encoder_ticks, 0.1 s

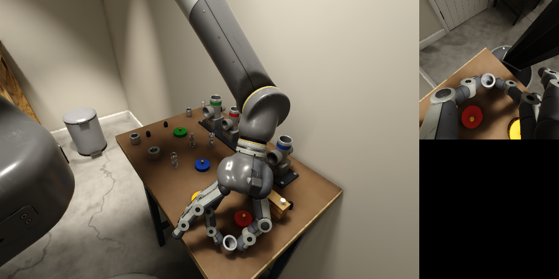R joints -20 70 -45 115 -129 -55 29, 326 -196 37, -56 -15 -81, -43 89 13, 25, tips 0 -27 176, 30 104 171, 0 21 177, -30 104 172. Torso joints 885. Camera 118 -279 458, 65 45 -61, 58 -81 3
1819,2841,1542,3358,575,1425,2382,25,0,-27,176,30,104,171,0,21,177,-30,104,172,885

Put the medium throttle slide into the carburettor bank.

1820,2841,1542,3358,575,1426,2381,10,0,-25,176,30,105,171,0,17,176,-30,104,172,885
